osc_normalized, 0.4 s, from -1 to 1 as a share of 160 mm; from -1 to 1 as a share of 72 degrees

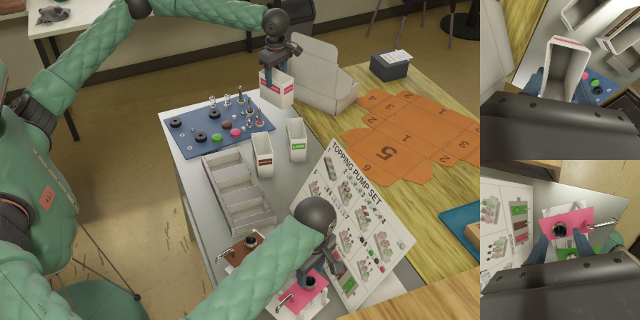R 803 -378 146, 0 0 -100, -84 -55 0, 49. L 881 347 226, 0 0 -100, -85 -52 -1, 57. Camera 597 -959 1082, 8 73 -68, 99 -16 -6

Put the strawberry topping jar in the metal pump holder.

[0.001, 0.001, 0.000, 0.000, 0.000, 0.000, 0.10, -0.469, -0.384, 0.085, 0.001, 0.005, 0.332, 0.02]
